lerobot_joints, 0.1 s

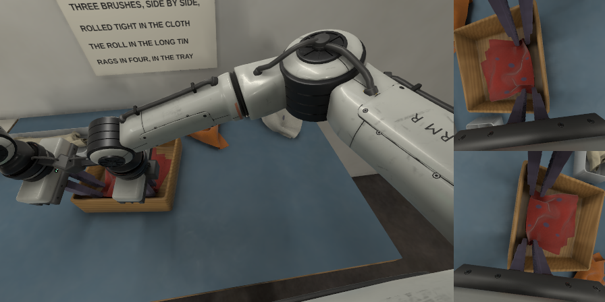R joints 93 -11 -109 78 81 -67 11, 448 139 45, 26 7 -96, 96 -14 24, 15. L joints 69 65 -81 111 74 -70 -52, 469 276 46, 22 -14 -97, -96 14 -24, 15. Torso joints 375. Base. Head -10 50. Camera 146 -14 519, 63 -11 -77, -18 -98 0
{"right_j1.pos": 93.0, "right_j2.pos": -11.1, "right_j3.pos": -109.2, "right_j4.pos": 78.4, "right_j5.pos": 81.2, "right_j6.pos": -67.3, "right_j7.pos": 11.3, "right_grip.pos": 12, "left_j1.pos": 69.4, "left_j2.pos": 64.9, "left_j3.pos": -80.9, "left_j4.pos": 111.3, "left_j5.pos": 74.4, "left_j6.pos": -69.5, "left_j7.pos": -51.7, "left_grip.pos": 12, "t1.pos": 374.6, "forward.pos": 0.0, "left.pos": 0.0, "turn_left.pos": 0.0, "pan.pos": -10.1, "tilt.pos": 49.9}

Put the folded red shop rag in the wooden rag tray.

{"right_j1.pos": 94.1, "right_j2.pos": -10.4, "right_j3.pos": -107.4, "right_j4.pos": 78.7, "right_j5.pos": 83.0, "right_j6.pos": -68.8, "right_j7.pos": 10.1, "right_grip.pos": 12, "left_j1.pos": 71.5, "left_j2.pos": 65.0, "left_j3.pos": -80.6, "left_j4.pos": 111.6, "left_j5.pos": 76.6, "left_j6.pos": -72.1, "left_j7.pos": -51.9, "left_grip.pos": 12, "t1.pos": 374.6, "forward.pos": 0.0, "left.pos": 0.0, "turn_left.pos": 0.0, "pan.pos": -10.2, "tilt.pos": 49.9}
